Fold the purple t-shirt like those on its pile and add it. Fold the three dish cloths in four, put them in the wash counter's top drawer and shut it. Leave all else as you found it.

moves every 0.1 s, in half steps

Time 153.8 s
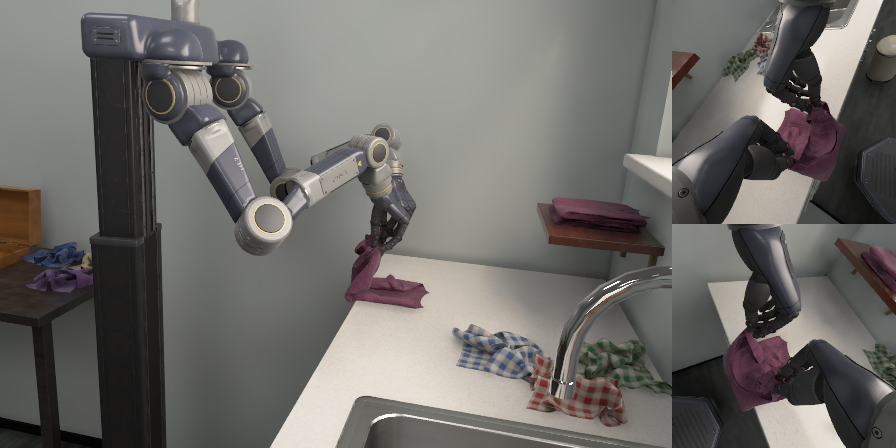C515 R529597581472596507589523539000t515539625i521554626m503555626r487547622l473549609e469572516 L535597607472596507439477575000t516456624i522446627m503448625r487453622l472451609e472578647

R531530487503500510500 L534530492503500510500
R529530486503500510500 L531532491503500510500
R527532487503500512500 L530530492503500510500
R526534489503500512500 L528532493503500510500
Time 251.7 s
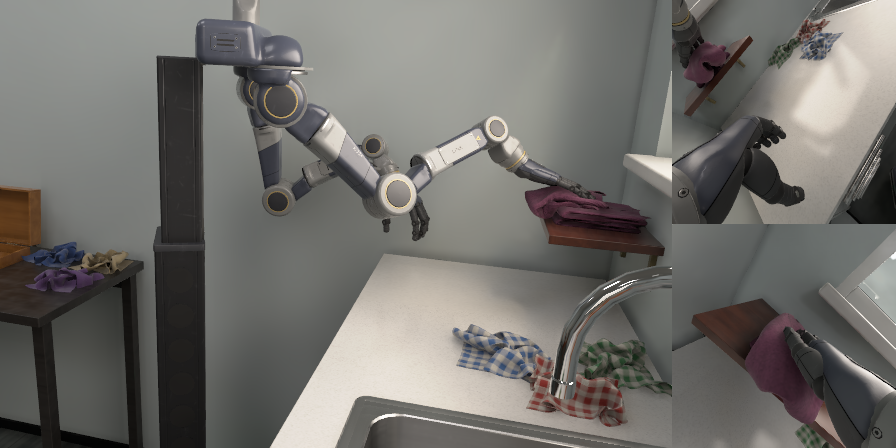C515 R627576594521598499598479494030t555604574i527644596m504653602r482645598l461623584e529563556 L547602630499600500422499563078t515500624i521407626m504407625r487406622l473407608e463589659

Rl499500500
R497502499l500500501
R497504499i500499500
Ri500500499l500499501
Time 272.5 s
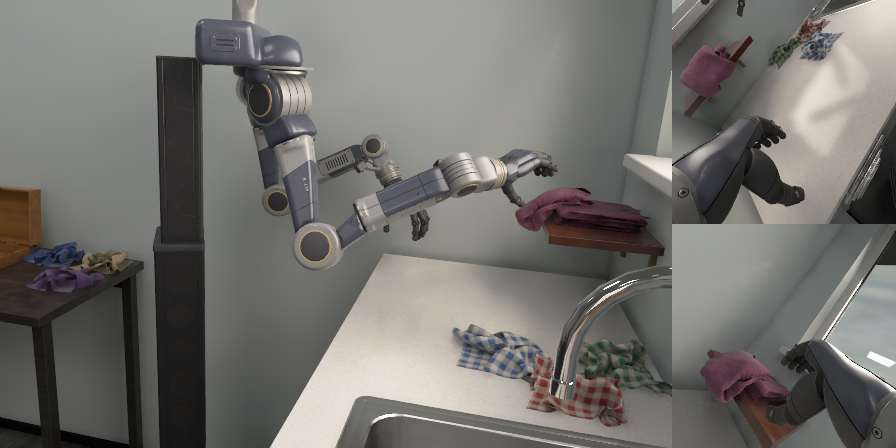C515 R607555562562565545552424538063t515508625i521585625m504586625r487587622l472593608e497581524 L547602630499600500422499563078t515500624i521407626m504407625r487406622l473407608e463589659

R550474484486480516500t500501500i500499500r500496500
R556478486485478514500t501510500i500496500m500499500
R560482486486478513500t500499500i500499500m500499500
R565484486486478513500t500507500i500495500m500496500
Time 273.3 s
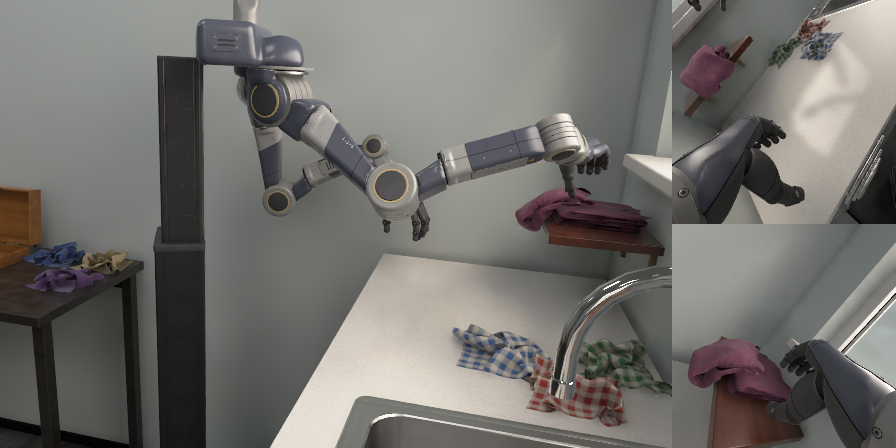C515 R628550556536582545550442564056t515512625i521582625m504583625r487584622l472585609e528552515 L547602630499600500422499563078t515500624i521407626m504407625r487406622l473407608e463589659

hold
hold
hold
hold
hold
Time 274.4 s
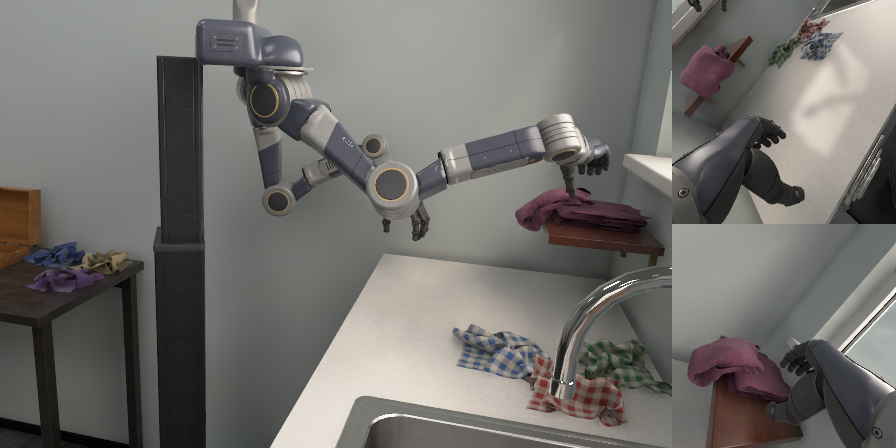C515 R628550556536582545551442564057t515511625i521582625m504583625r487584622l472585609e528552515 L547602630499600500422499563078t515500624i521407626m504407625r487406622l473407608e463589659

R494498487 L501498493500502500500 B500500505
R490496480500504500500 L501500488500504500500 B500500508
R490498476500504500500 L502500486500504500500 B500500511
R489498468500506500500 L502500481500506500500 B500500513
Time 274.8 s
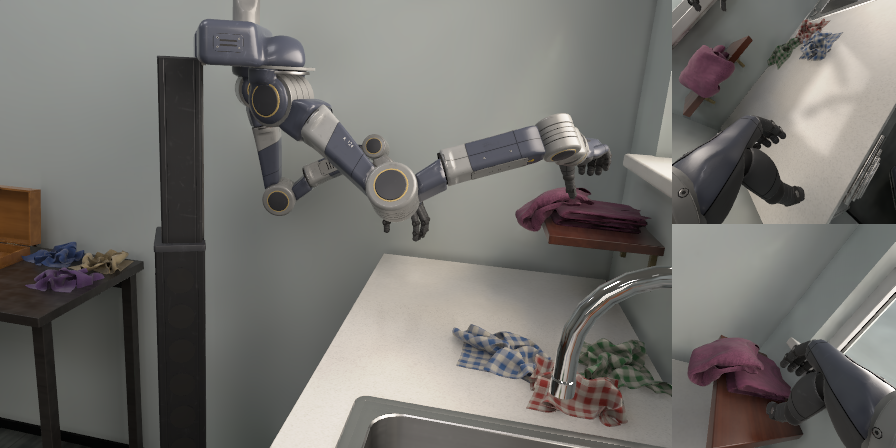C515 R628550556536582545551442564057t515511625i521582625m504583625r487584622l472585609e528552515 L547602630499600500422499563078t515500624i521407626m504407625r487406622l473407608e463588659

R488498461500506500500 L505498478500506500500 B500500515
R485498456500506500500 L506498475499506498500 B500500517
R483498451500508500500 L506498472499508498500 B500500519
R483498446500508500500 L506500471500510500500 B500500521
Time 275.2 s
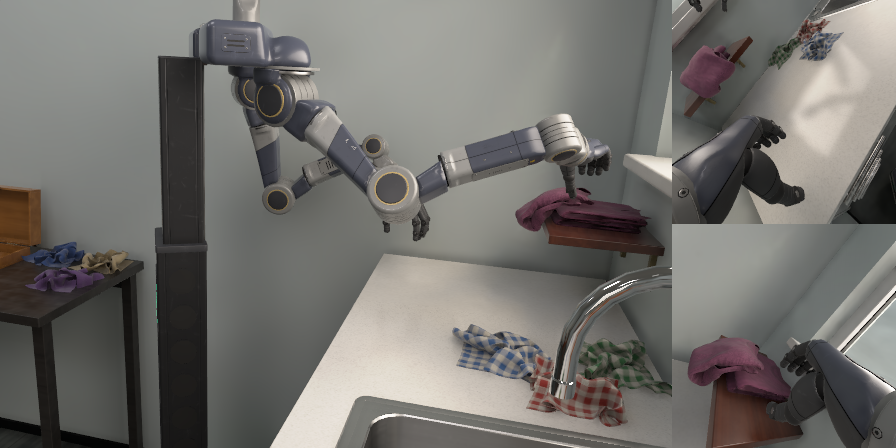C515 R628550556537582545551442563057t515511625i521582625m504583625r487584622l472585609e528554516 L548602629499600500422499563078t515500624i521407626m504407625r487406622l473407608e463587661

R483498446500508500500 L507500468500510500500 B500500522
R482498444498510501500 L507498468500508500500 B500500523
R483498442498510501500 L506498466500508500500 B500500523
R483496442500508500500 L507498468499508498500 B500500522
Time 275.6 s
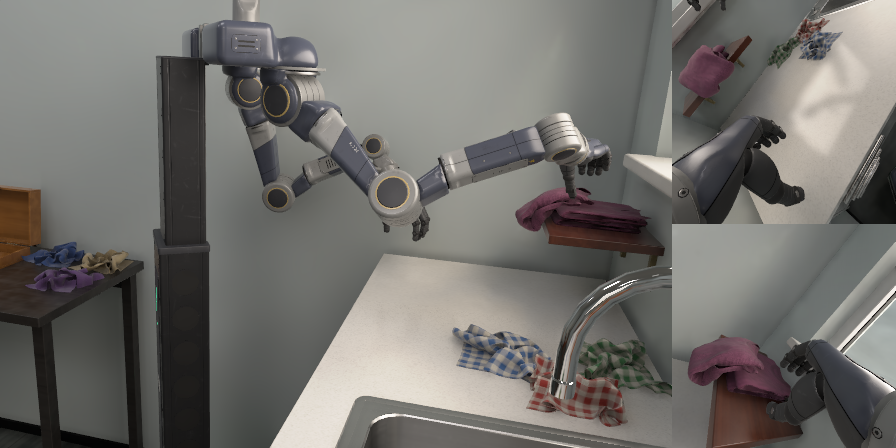C515 R628550556536582544551443564057t515511625i521582625m504583625r487584622l472585609e529556517 L547602630499600501422499563078t515500624i521407626m504407625r487406622l473407608e463586662

R482498444500508500500e480502477 L507500468499510498500 B500500522
R483498446500508500500 L507500468500510500500 B500500521
R484498450500508500500 L506498471500508500500 B500500520
R485498456500508500500 L506498475497506499500 B500500518
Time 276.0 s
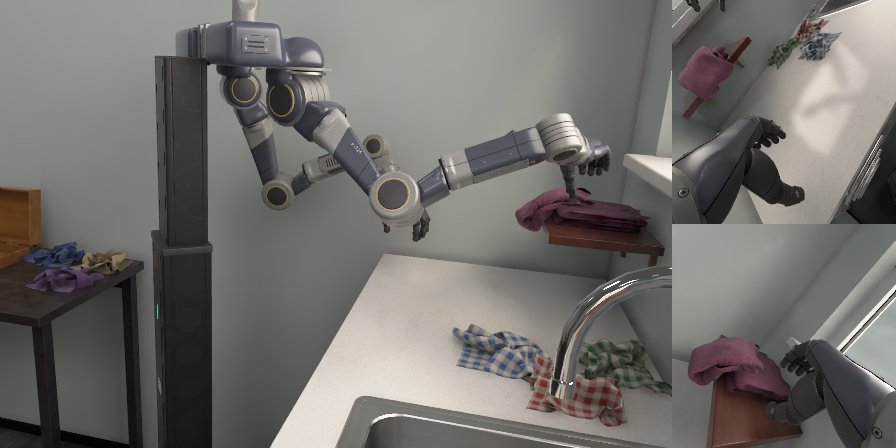C515 R628550555536582545551442564057t515511625i521582625m504583625r487584622l472585609e530557519 L547602629499600501423499563078t515500624i521407626m504407625r487406622l473407608e462585663

R485498461500506500500 L505498478497506499500 B500500516
R488496466500504500500 L504498480500506500500 B500500514
R490498471500504500500 L501500484 B500500512
R492498479500504500500 L500500487500504500500 B500500509
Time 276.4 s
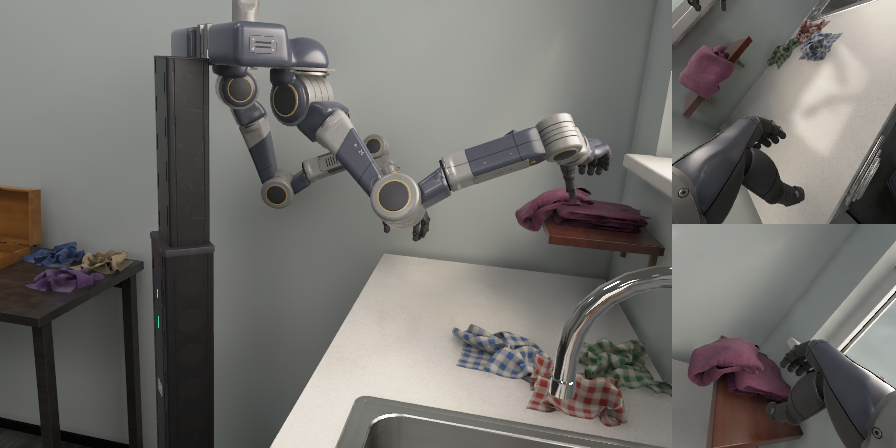C515 R628550556536582545551442564057t515511625i521582625m504583625r487584622l472585609e531558520 L547602630499600500422499563078t515500624i521407626m504407625r487406622l473407608e462584664

R493498486 L498498492 B500500506
L498498496
R496498500
hold
hold
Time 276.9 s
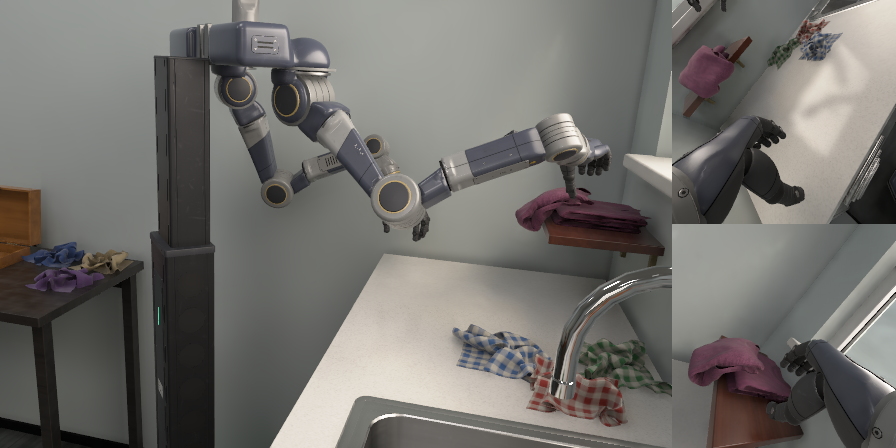C515 R628550556536582545551442564057t515511625i521582625m504583625r487584622l472585609e531558521 L547602629499600500422499563078t515500624i521407626m504407625r487406622l473407608e462584664

R497496504498502501500t500501500i500499500r500499500l500499500
R500494509499504503500m500499500
R501492515497508504500
R502492523495514507500
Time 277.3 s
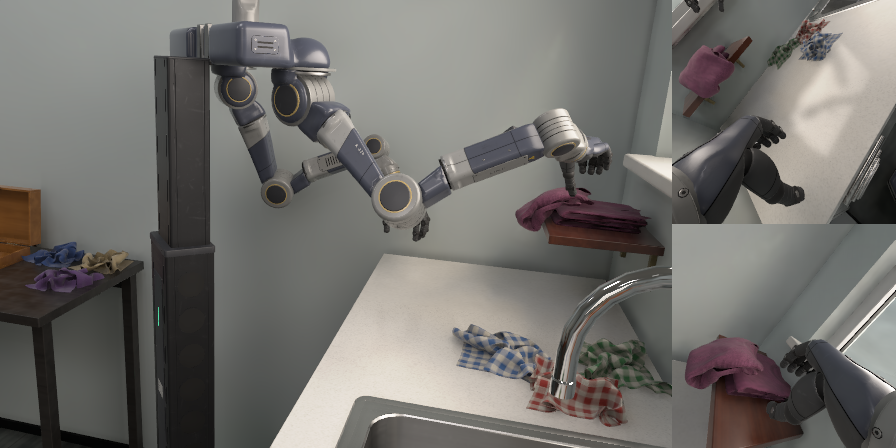C515 R629549558536583542556445562055t515512625i521582625m504582625r487583622l472584609e531558521 L547602629499600500422499563078t515500624i521407626m504407625r487406622l473407608e462584664

R506490530492518511500
R506488535492522511500
R508488539490524512500
R510488539491526513500
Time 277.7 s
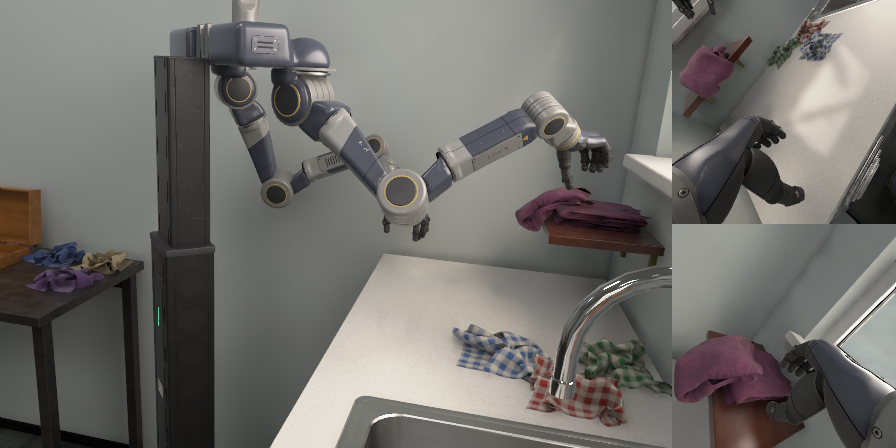C515 R631548565534589530570455555055t515512625i521582625m504582625r487583622l472584609e533556521 L547602629499600500422499563078t515500624i521407626m504407625r487406622l473407608e462584664

R510488539491526513500
R510490539489526514500
R510492539489526514500
R510494539491528513500
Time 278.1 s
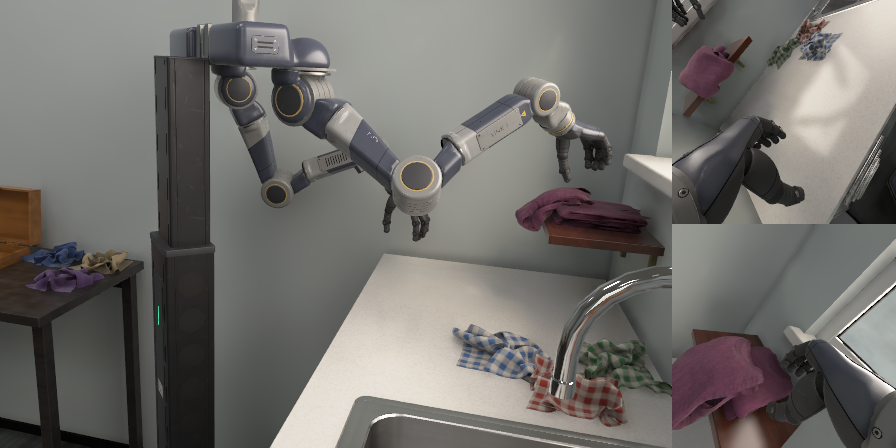C515 R634547573529594517584467542055t515512625i521582625m504582625r487583622l472584609e539551524 L547602629499600500422499563078t515500624i521407626m504407625r487406622l473407608e462584664

R510496538491528513500
R509494536491526513500e536460527
R509496536495526516500e535456530
R510498533497526517500
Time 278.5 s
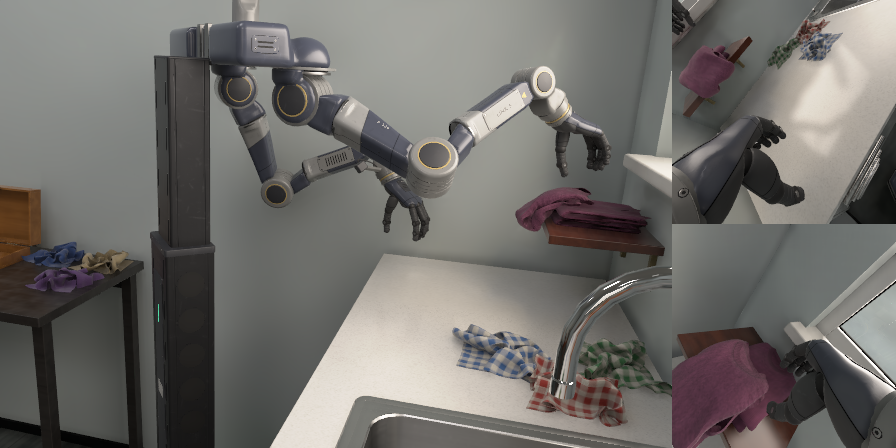C515 R637546580519598507594479526055t515512625i521582625m504582625r487583622l472584609e546543530 L547602629499600500422499563078t515500624i521407626m504407625r487406622l473407608e462583664

R510500533498526519500
R510502533498526519500
R509502531500526518500
R510504530500526518500
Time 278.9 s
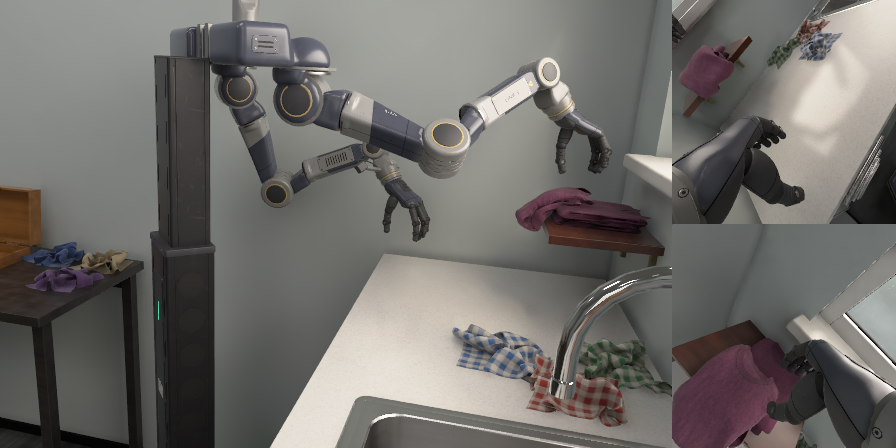C515 R639547587506600504600494506055t515512625i521582625m504582625r487583622l472584609e552535540 L547602629499600500422499563078t515500624i521407626m504407625r487406622l473407608e462583664

R510504530499526516500
R508506530499524516500
R507508528499524516500
R508506525499522516500
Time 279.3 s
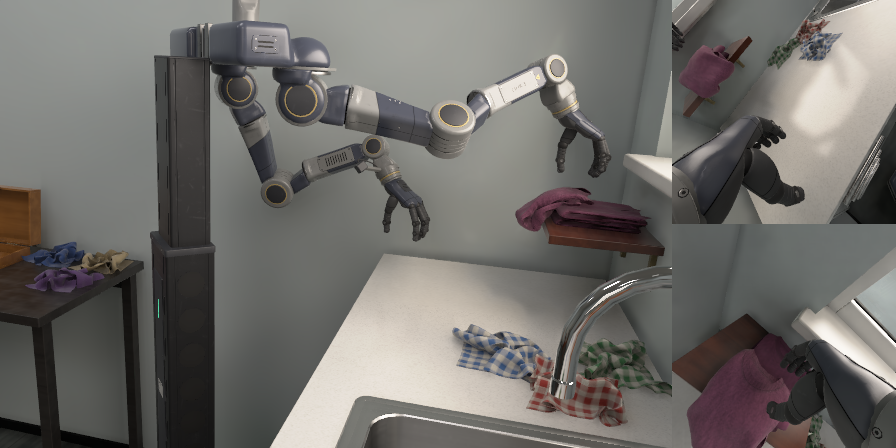C515 R642549593494600503599507487055t515512625i521582625m504582625r487583622l472584609e556526553 L547602629499600500422499563078t515500624i521407626m504407625r487406622l473407608e461583664

R505506520497520512500
R503504514498516510500
R500502509501510506500
R496500506501504502500
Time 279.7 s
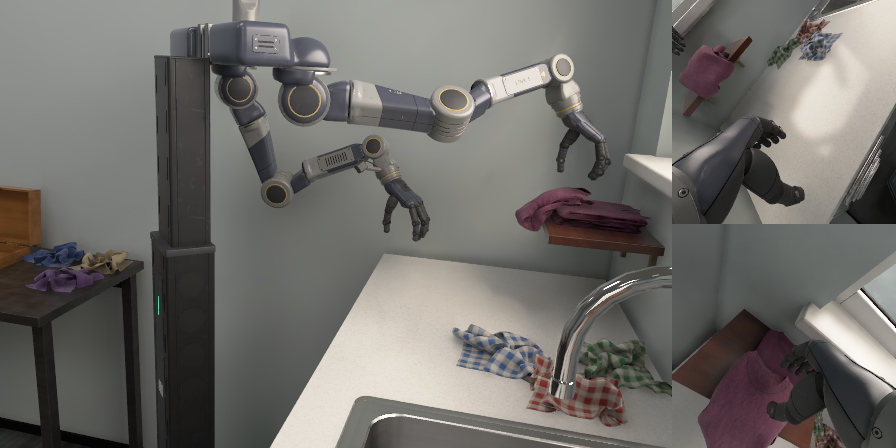C515 R643551596487599504596514477055t515512625i521582625m504582625r487583622l472584609e557519563 L547602630499600500422499563078t515500624i521407626m504407625r487406622l473407608e461583664

R495500504500502500500
hold
hold
R496498500
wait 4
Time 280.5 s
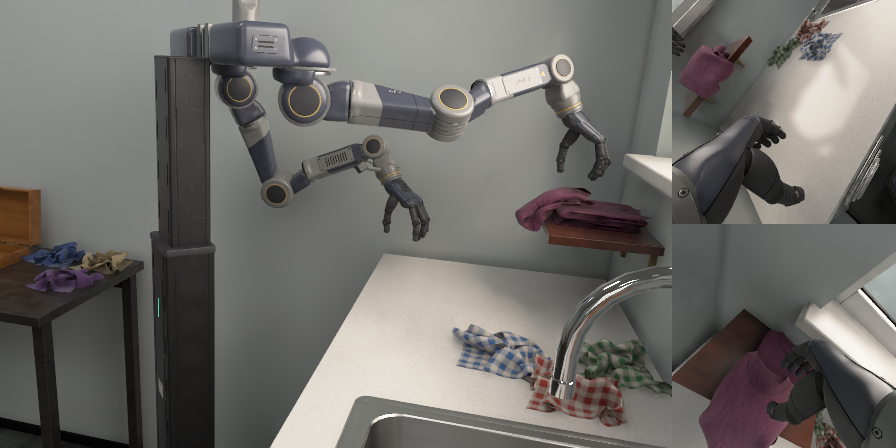C515 R643551596487599504596514477055t515512625i521582625m504582625r487583622l472584609e557519564 L547602629499600500422499563078t515500624i521407626m504407625r487406622l473407608e461583664

R496500502t500493500i500507500m500506500r500506500l501504500
R501506502
R507512505m500505500
R508516507
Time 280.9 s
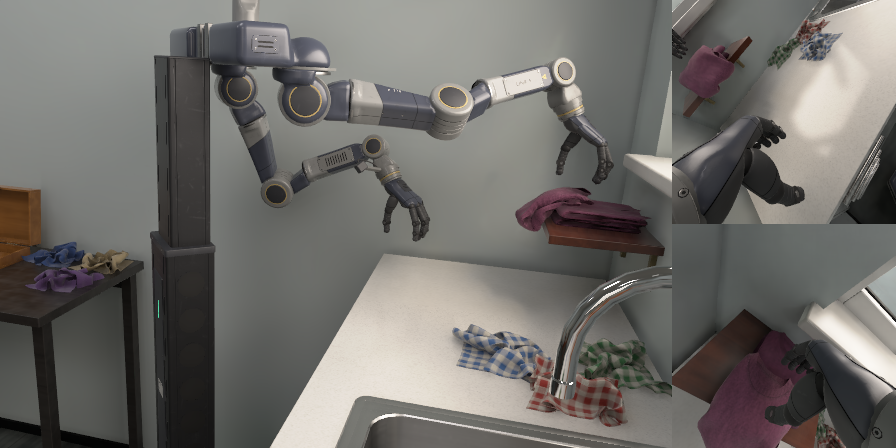C515 R645553597487599504596514477068t515506625i521588625m504588625r487588622l473588609e557518565 L547602629499600500422499563078t515500624i521407626m504407625r487406622l473407608e461583664

R505520506498500501500
R504522505
R499522503
R496522500
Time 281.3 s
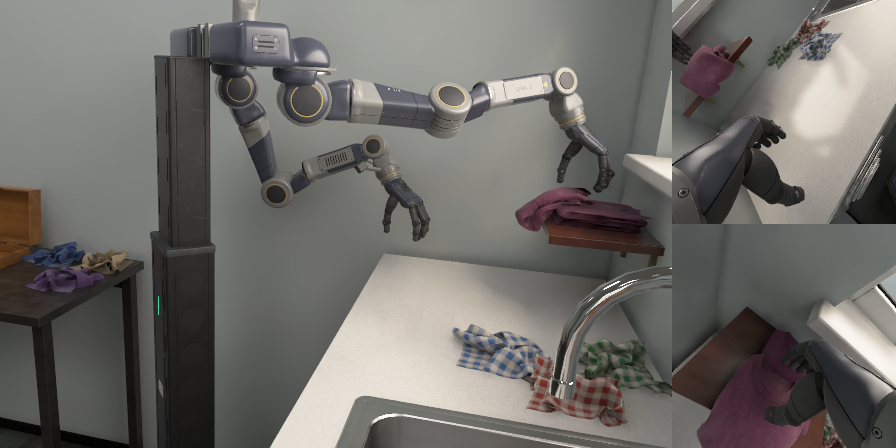C515 R646558597486599503596514477068t515505625i521588625m504588625r487589622l473588609e557518569 L547602630499600500422499563078t515500624i521407626m504407625r487406622l473407608e461583664

R495522498
R496522500
R494518501
R494512501
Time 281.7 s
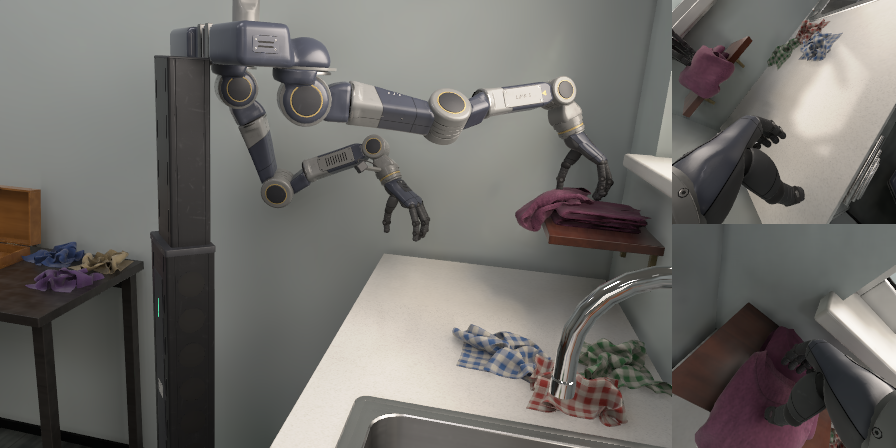C515 R646563597486599503596514477068t515505625i521588625m504588625r487589622l473588609e557521568 L547602629499600500422499563078t515500624i521407626m504407625r487406622l473407608e461583664

hold
hold
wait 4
R494500501
R494502501
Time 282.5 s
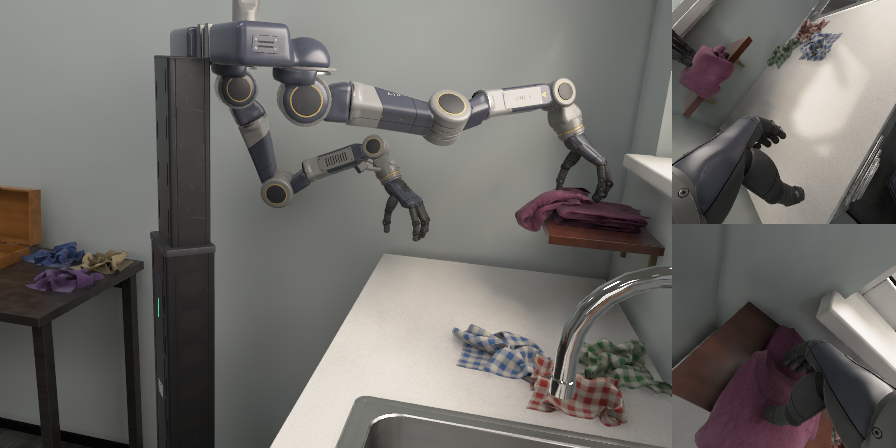C515 R646564597486599503596514477068t515505625i521588625m504588625r487589622l473588609e557522568 L547602629499600500422499563078t515500624i521407626m504407625r487406622l473407608e461583664

R494504501
R496506500
R496506500
R494506501502500499500
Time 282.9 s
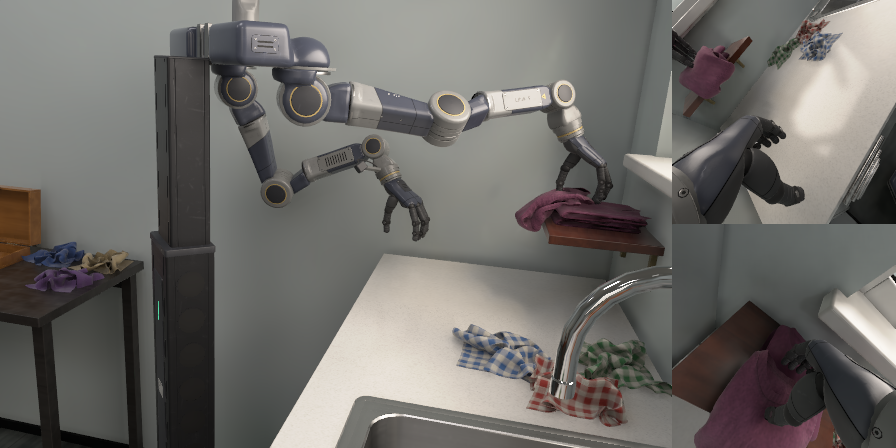C515 R646565597487599503596514477068t515505625i521588625m504588625r487589622l473588609e557522568 L547602629499600500422499563078t515500624i521407626m504407625r487406622l473407608e461583664

R494506501
R496506500500500500500
R496498500
Rt500500499m500501500
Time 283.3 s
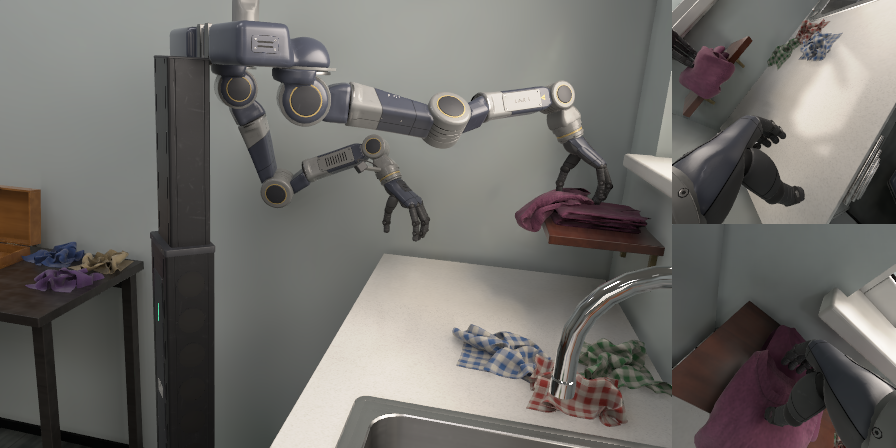C515 R646565597487599503596514477069t515505625i521588625m504588625r487589622l473588609e557523568 L547602629499600500422499563078t515500624i521407626m504407625r487406622l473407608e461583664

hold
hold
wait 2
R492500502t500509501i500493500m500493500r500494500l499493500
R489500501t500515501i500488500m500488500r500488500l499487500
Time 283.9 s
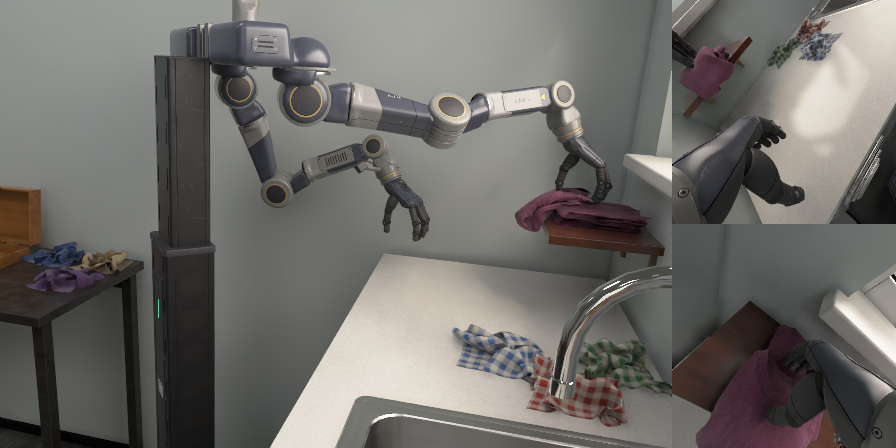C515 R646565598487599503596514477062t515508624i521585625m504585625r487585622l473583609e557523568 L547602629499600500422499563078t515500624i521407626m504407625r487406622l473407608e461583664

R489500501i500488500m500488500r500488500l499488500
R489500501t500511500i500488500m500488500r500488500l500495500
R489500501t500510500i500495500m500495500r500495500l500496500
R489500501i500495500m500495500r500495500
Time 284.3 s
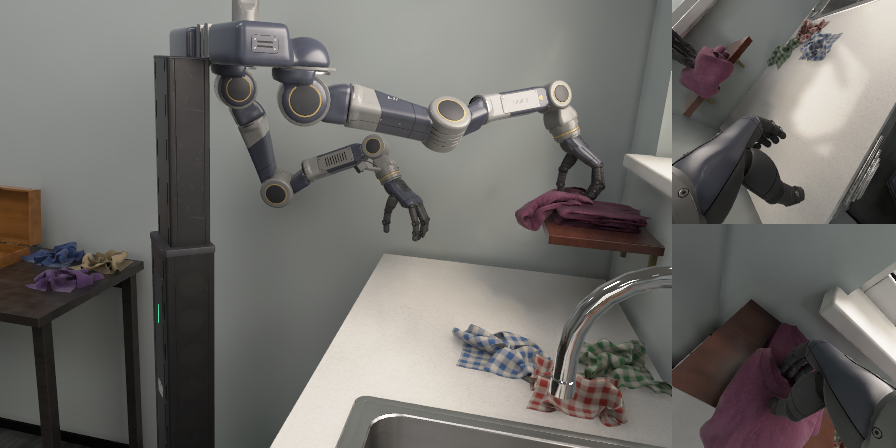C515 R644565598487599503596514477039t515519625i521572625m504572625r487572622l472574609e557525566 L547602629499600500422499563078t515500624i521407626m504407625r487406622l473407608e461583664

R491502500t500505499m500497500l500497500
R491502500t501508498i500496499r500494500l500495500
R491502500t502522494i500489497m500495498r500494500l500494500
R492502502t503530491i499485496m500493498
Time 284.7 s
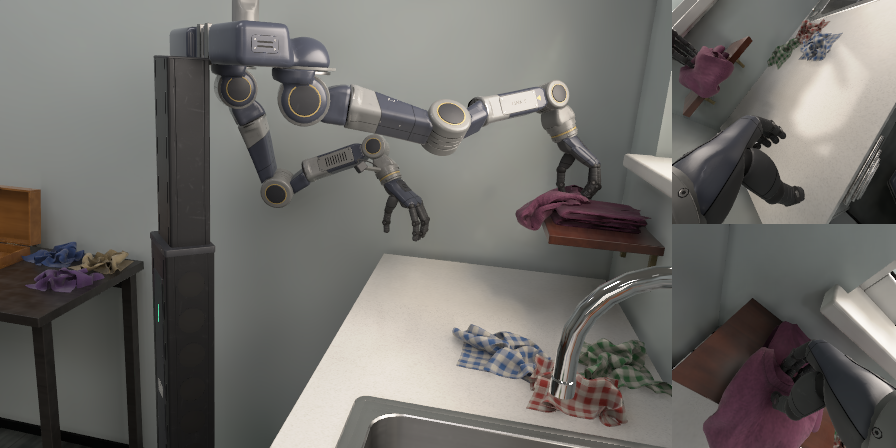C515 R643565598486599503596514477019t516531622i521563624m504567624r487566622l472568609e556527564 L547602629499600500422499563078t515500624i521407626m504407625r487406622l473407608e462583664

R492502502t502522493i499490497
R492502502t501507498i500497500r500497500l500497500
R491502500t500499501i500499501m500499501r500496500l500496500
R491502500t500496502i500500501m500500501
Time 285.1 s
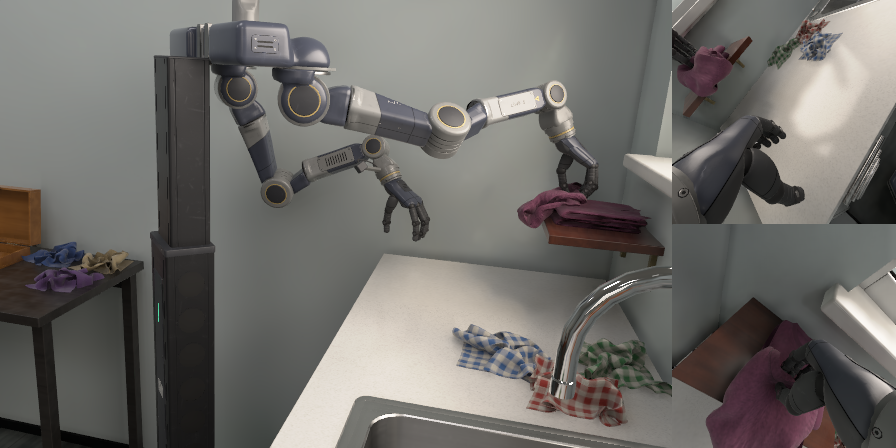C515 R642565598487599503596514477007t516540620i521560624m504564624r487562622l472564609e556528563 L547602629499600500422499563078t515500624i521407626m504407625r487406622l473407608e462583664

Rt499495503i500500501r500496500l501497500
Rt499495503m500499501l501497500
Rt499494502i500501500
Rr500498499l500498500
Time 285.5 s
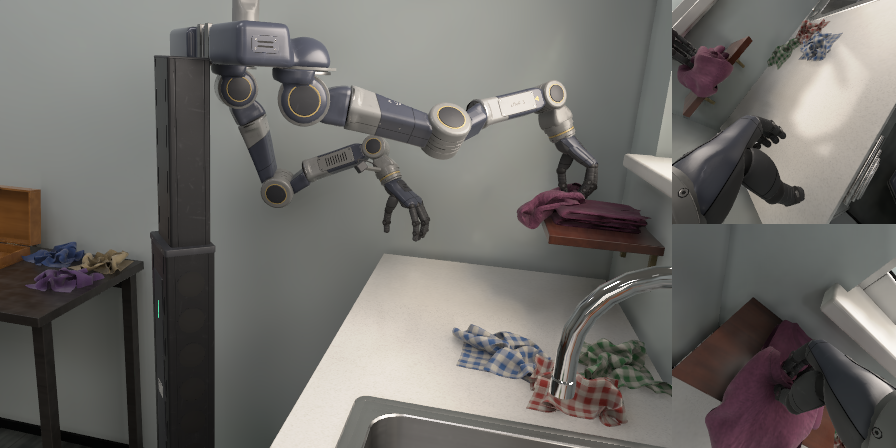C515 R642565598487599503596513477010t516537622i521561624m504563625r487559622l473561609e556528563 L547602629499600500422499563078t515500624i521407626m504407625r487406622l473407608e462583664

Ri500500501m500499500r500497499l500498500
hold
Rt500496502r500499500
hold
Rr500499500l500499500
Ri500499500m500499500
Rr500498500l500499500
Rl500499500
Rm500499500l500499500
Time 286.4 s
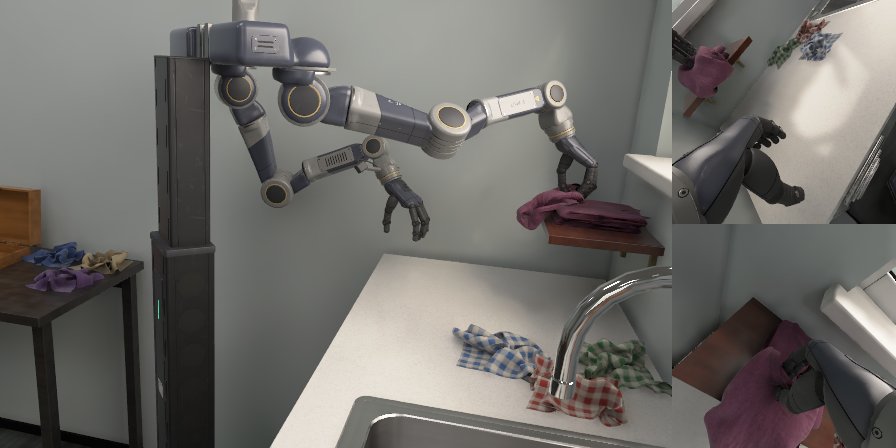C515 R642565598487599503596514477010t516536623i521561626m504561625r487556622l472558609e556528563 L547602629499600500422499563078t515500624i521407626m504407625r487406622l473407608e461583664

Rt499497501
Ri500499500l500499500
Rr500499500
hold
Rm500499500
Rt500497501
Rr500499500l500499500
Ri500499500
hold
hold
Ri500499499
Rt500498501
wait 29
R494506501
R494508501
R494510501
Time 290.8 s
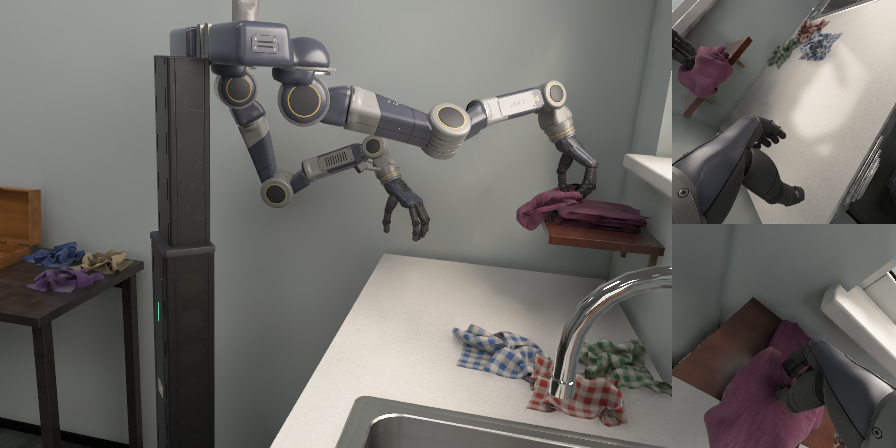C515 R642565598487599503596513477008t516537623i521560625m504560625r487555622l472556609e556528563 L547602629499600500422499563078t515500624i521407626m504407625r487406622l473407608e462583664

hold
hold
R496510500
hold
R496512500
hold
hold
hold
hold
R494510501
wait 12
Rt500499501i500498500m500499500
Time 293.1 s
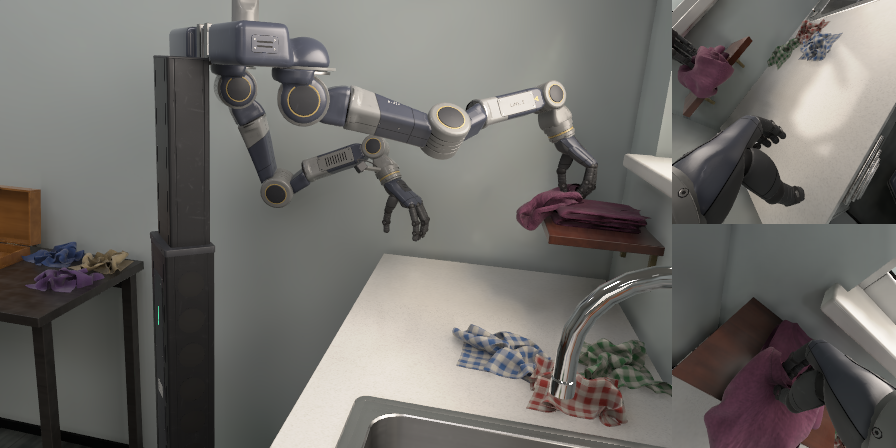C515 R642565598487599503596513477008t515537623i521560625m504560625r487555622l472556609e556528563 L547602629499600500422499563078t515500624i521407626m504407625r487406622l473407608e462583664

Rt501509497i500493498m500496499
R496508500t502522490i500486495m500492497r500499500
Rt505534481i499479491m501489495r500498500l500499500
R497506499
hold
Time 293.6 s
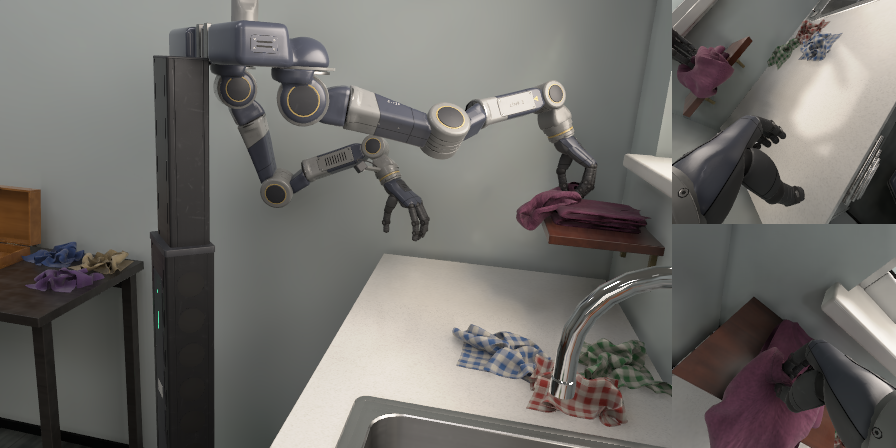C515 R641565599487599503596514477002t516540622i521557625m505557625r487554622l472556609e556528563 L547602629499600500422499563078t515500624i521407626m504407625r487406622l473407608e462583664

Rt504532482i499480491m500490495r500498499l501499500
Rm500489495l501498500
Rt504533482i499479491
Rt504533482r501498500
hold
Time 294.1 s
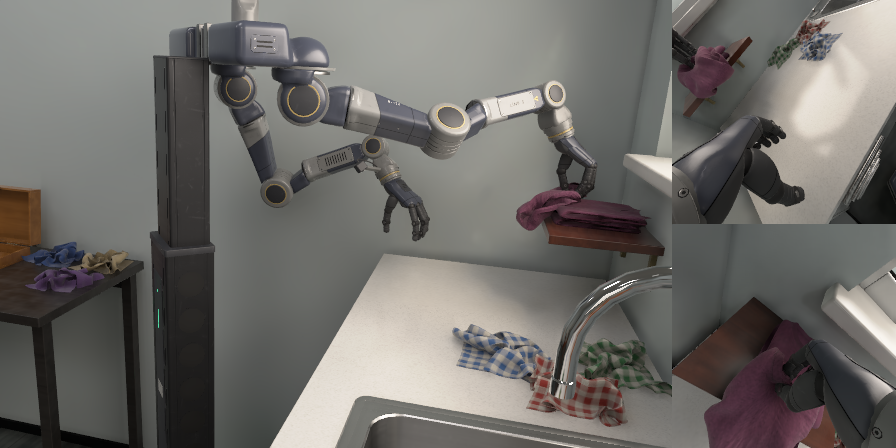C515 R641565599487599503596514477001t515541622i518557625m505557624r487553622l473554610e556528563 L547602630499600500422499563078t515500624i521407626m504407625r487406622l473407608e462583664

R497506499r500498500l500499500
hold
hold
R498502496
R498500496499500498500
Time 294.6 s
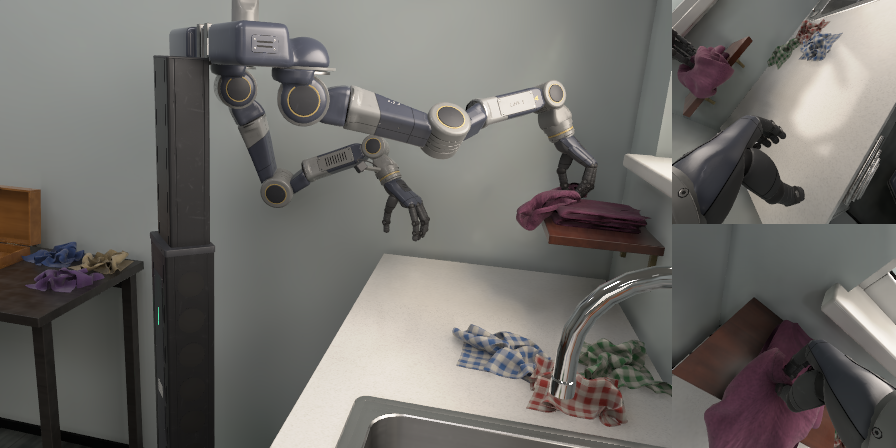C515 R642565599487599503596514477001t514541622i517557625m505556624r487552622l473553610e556528563 L547602630499600500422499563078t515500624i521407626m504407625r487406622l473407608e462583664

R499496498497500495500
R500490496497500495500
R500486496499502494500
R501484497498502492500t506533482
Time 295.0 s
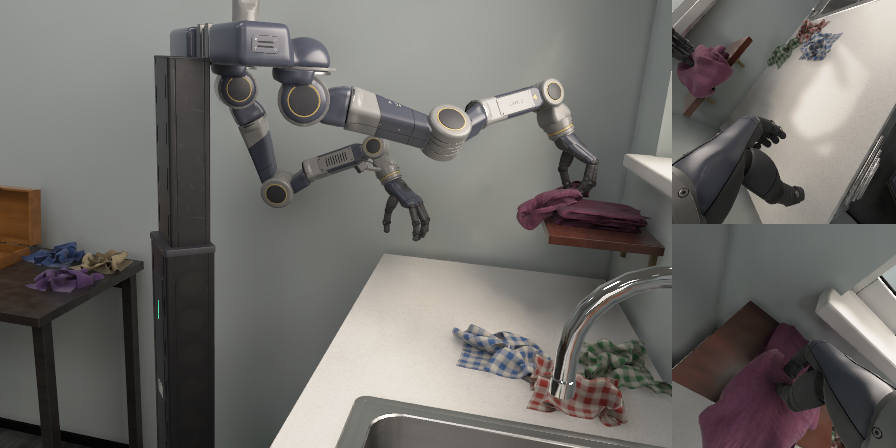C515 R642563598491600502597509476001t514541622i516557625m505556624r487552622l473553610e556529562 L547602629499600500422499563078t515500624i521407626m504407625r487406622l473407608e462583664

R499484498498500492500m500490496
R499484498498500492500i503478490
R499488498m500489495
R497490499498500496500t505534481i502477490r500498500l500499500
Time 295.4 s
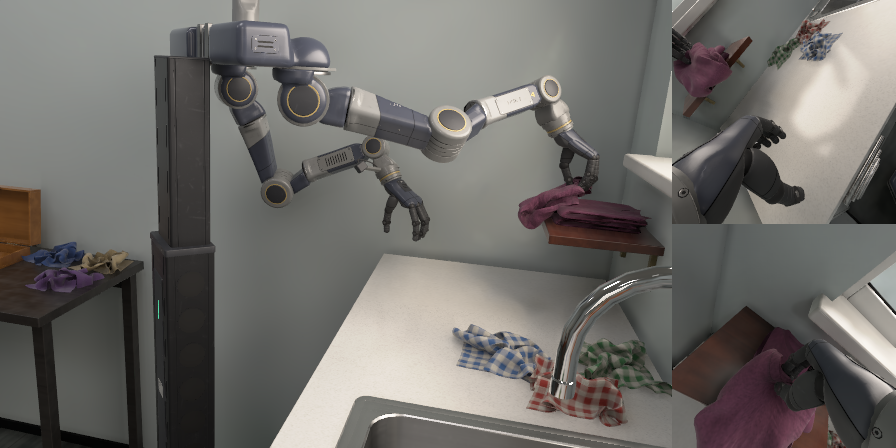C515 R643560597495600501597505476001t516541623i521557625m503556625r487552622l473553610e556529560 L547602629499600500422499563078t515500624i521407626m504407625r487406622l473407608e462583664

Rt504534481
hold
Rm502489495
Ri500476489l500499500
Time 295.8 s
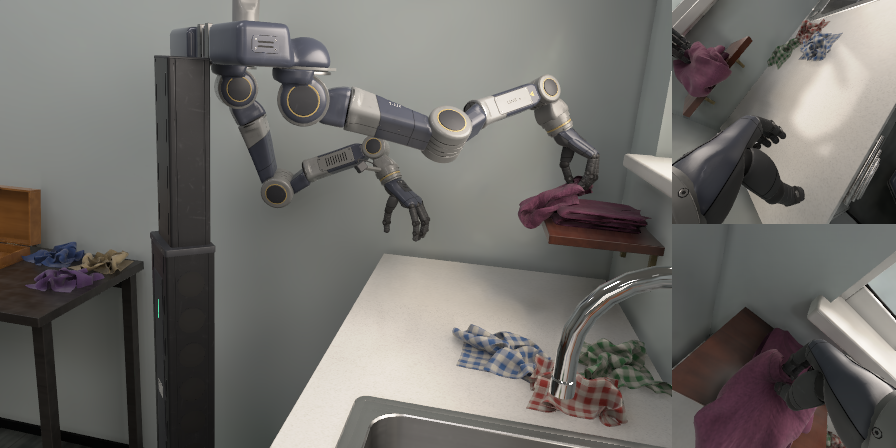C515 R643560597496600501597504476000t516541623i519557626m504556625r487551622l473552610e556530560 L547602629499600500422499563078t515500624i521407626m504407625r487406622l473407608e462583664

hold
hold
hold
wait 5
R490500503
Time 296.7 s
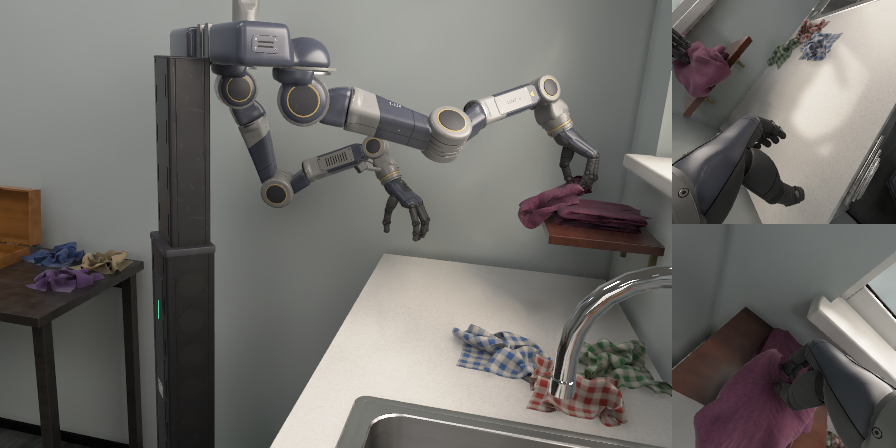C515 R643560597496600501597504476001t517541623i521557626m505556625r487551622l473551610e556530560 L547602629499600500422499563078t515500624i521407626m504407625r487406622l473407608e461583664

R483502506
R477504507
R475508508
R476512505501500497500
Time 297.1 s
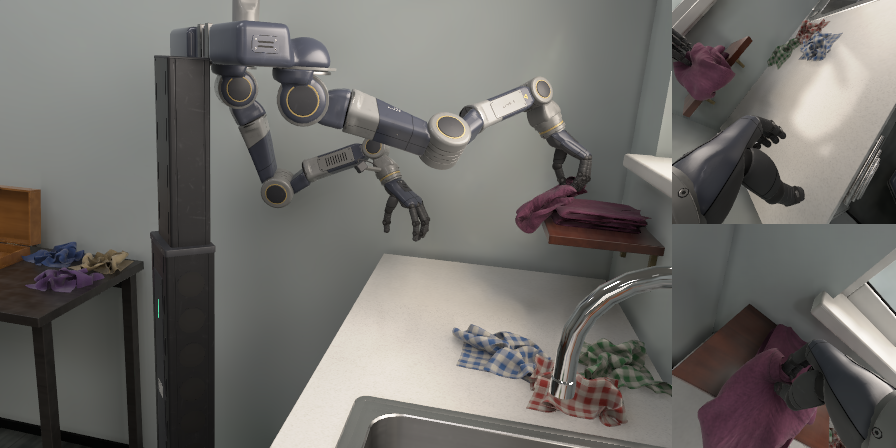C515 R639562599497600501597503476001t517541623i521557626m505556625r487551622l473551610e555533558 L547602629499600500422499563078t515500624i521407626m504407625r487406622l473407608e461583664

R478514504
R482514504
R488512503499500498500
R492508502
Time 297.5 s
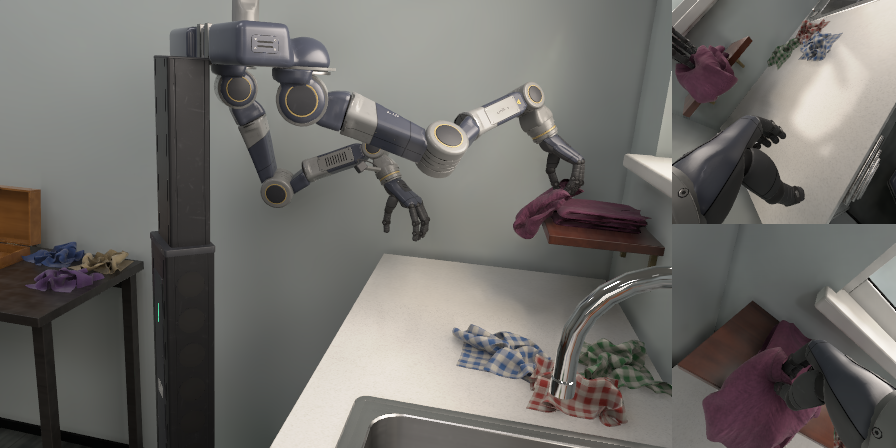C515 R636564599499600501597501476001t517541623i521557626m505556625r487551622l473551610e554537556 L547602629499600500422499563078t515500624i521407626m504407625r487406622l473407608e461583664

hold
hold
hold
R500504500t503533482i499477490l500501500
R502504499t501519491i499489495m499498498r500508501l498509502
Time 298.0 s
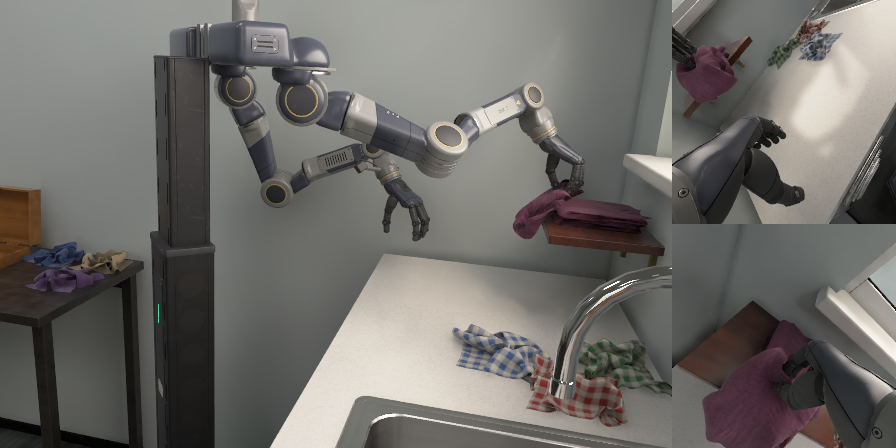C515 R637564600499600501597501476001t516541623i519557626m505556625r487551622l472552610e554537556 L547602629499600500422499563078t515500624i521407626m504407625r487406622l473407608e462583664

R504504498t499489501i501511500m499517500r499522501l497521503
R505504496t499468502i502523500m499529500r500532500l499530500
R505504497t499463502i501529500m500526500r501523499
R504502498t499467499i500520500m500515500l501514498
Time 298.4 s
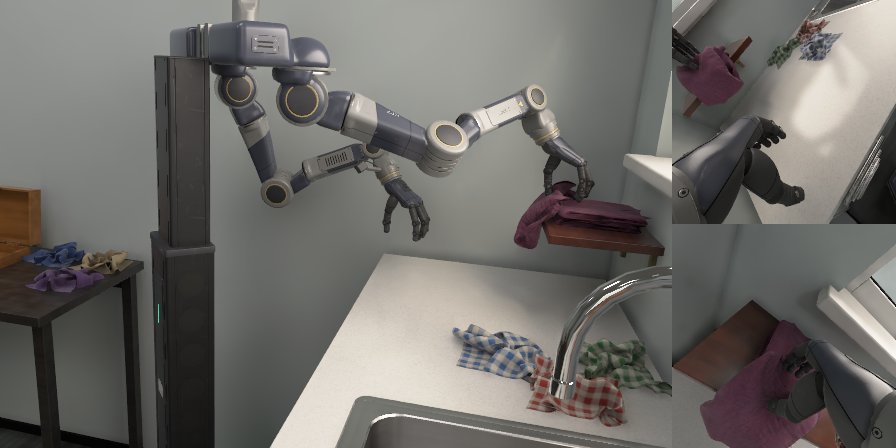C515 R638565599498600501597502476058t515510625i521582626m504584625r487582623l471583611e554537556 L547602629499600500422499563078t515500624i521407626m504407625r487406622l473407608e462583664

R504498498t500488499r501507499l502508498
R502498499t500500499
R502498499499498498500t500505501i500500499
R502498499i500499500m500502500l500505499
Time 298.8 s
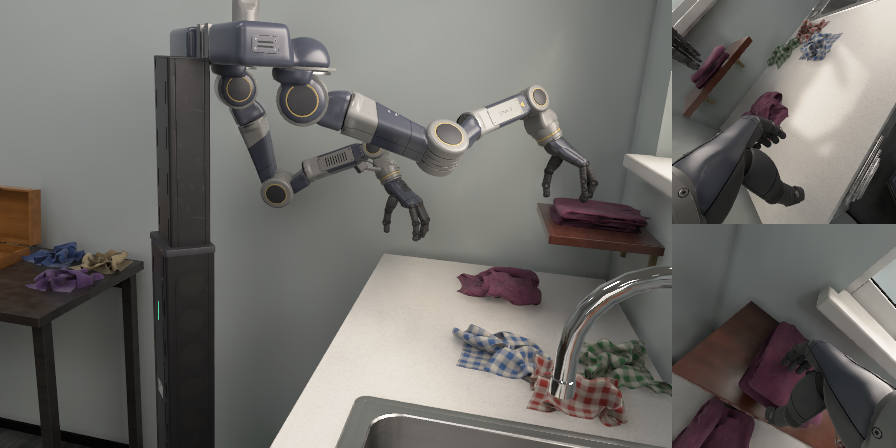C515 R640566598499600500597501477066t515506624i521587625m504586625r488587622l473585610e554536557 L547602629499600500422499563078t515500624i521407626m504407625r487406622l473407608e462583664

R504498498m500501500l499504499
R503498501t500501500
R502498499
R502498499
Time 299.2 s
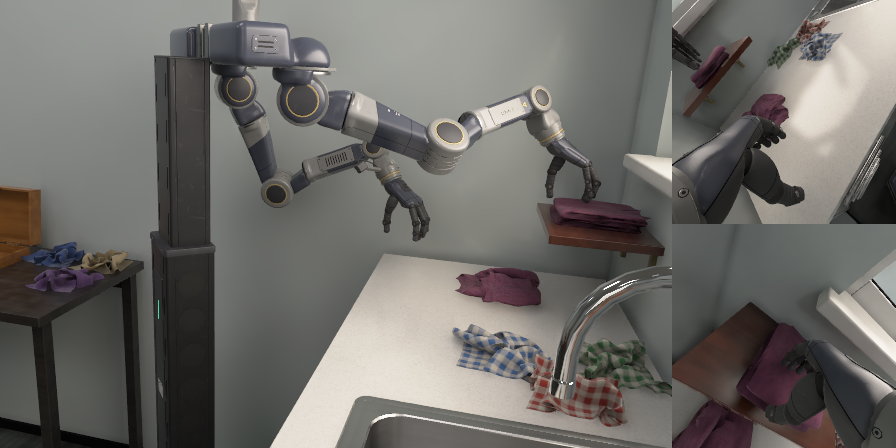C515 R641566598499600500597501477064t515507625i521586626m504587625r488587622l472589609e555536557 L547602629499600500422499563078t515500624i521407626m504407625r487406622l473407608e461583664

R504498498m500499500
R502498499
R502498499
R502500499
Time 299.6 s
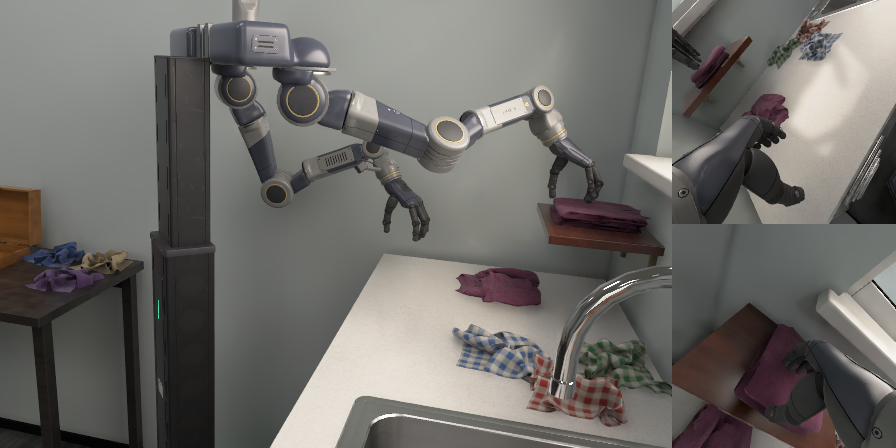C515 R642566598499600500597501477064t515507625i521586626m504586625r488587622l472589609e555535558 L547602629499600500422499563078t515500624i521407626m504407625r487406622l473407608e461583664

R502500499
R504500498m500501500
R504500498499500498500
R502498499
